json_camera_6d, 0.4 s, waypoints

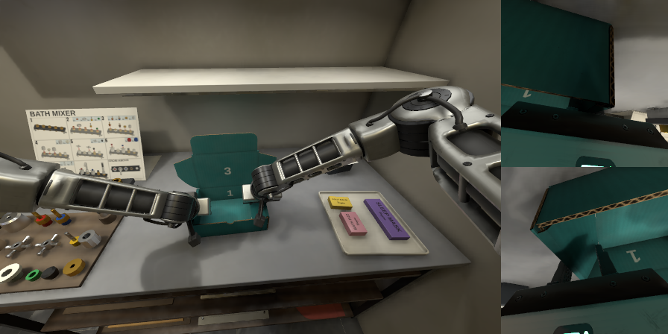R 27 117 582, -5 41 91, -99 7 -9, 41. L -179 143 572, -7 26 96, -99 7 -9, 9. Base. Head -8 38. Camera 1292, 0 -79 -62
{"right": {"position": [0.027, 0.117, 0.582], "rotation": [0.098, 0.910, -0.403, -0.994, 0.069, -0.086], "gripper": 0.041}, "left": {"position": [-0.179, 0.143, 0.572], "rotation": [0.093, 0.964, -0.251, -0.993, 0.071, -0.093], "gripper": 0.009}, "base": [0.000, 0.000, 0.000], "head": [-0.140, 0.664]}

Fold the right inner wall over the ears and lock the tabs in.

{"right": {"position": [0.045, 0.126, 0.593], "rotation": [0.099, 0.909, -0.404, -0.994, 0.071, -0.083], "gripper": 0.040}, "left": {"position": [-0.177, 0.144, 0.573], "rotation": [0.088, 0.968, -0.236, -0.994, 0.069, -0.089], "gripper": 0.000}, "base": [0.000, 0.000, 0.000], "head": [-0.139, 0.664]}
